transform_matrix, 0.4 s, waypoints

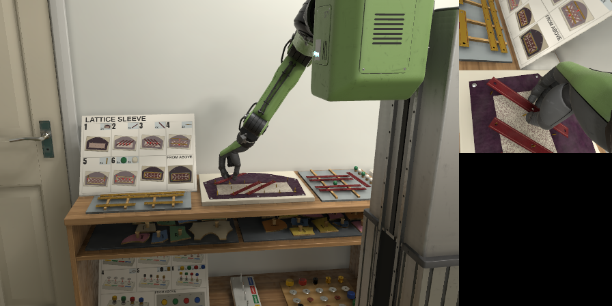R 221 -585 70, -4 4 -100, 71 -70 -6, 15, tips 15 31 124, 24 62 125, 7 61 126, -10 40 63. Base. Camera 425 784 548, -14 -95 -27, -99 14 0
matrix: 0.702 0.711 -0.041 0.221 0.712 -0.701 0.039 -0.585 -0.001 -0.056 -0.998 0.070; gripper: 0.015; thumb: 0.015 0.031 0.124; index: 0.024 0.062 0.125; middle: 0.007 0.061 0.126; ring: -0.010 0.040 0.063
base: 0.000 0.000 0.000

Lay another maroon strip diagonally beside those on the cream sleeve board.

matrix: 0.708 0.705 -0.036 0.220 0.706 -0.708 0.009 -0.587 -0.019 -0.031 -0.999 0.063; gripper: 0.000; thumb: 0.015 0.035 0.123; index: 0.023 0.060 0.125; middle: 0.006 0.059 0.125; ring: -0.010 0.040 0.064
base: 0.000 0.000 -0.002
